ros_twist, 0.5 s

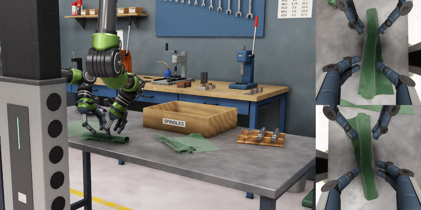R 259 -41 47, 19 42 -89, 98 -1 21, 36, tips 0 -27 145, 12 26 147, -12 26 146. L 258 53 48, 19 -42 -89, -98 0 -21, 36, tips 0 27 146, 12 -26 146, -12 -26 147. Base. Camera -971 -1190 458, 79 59 -17, 60 -80 0

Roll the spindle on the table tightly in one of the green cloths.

right_twist: {linear: {x: 0.000, y: -0.001, z: 0.002}, angular: {x: 0.00, y: -0.02, z: 0.00}}
right_gripper: {position: 0.034}
right_thumb: {thumb_x: 0.000, thumb_y: 0.005, thumb_z: 0.000}
right_index: {index_x: 0.000, index_y: -0.005, index_z: 0.000}
right_middle: {middle_x: 0.000, middle_y: -0.004, middle_z: 0.000}
left_twist: {linear: {x: 0.001, y: 0.000, z: 0.003}, angular: {x: 0.00, y: -0.02, z: 0.00}}
left_gripper: {position: 0.034}
left_thumb: {thumb_x: 0.000, thumb_y: -0.005, thumb_z: 0.000}
left_index: {index_x: 0.000, index_y: 0.005, index_z: 0.000}
left_middle: {middle_x: 0.000, middle_y: 0.005, middle_z: 0.000}
cmd_vel: {linear: {x: 0.000, y: 0.000}, angular: {z: 0.000}}
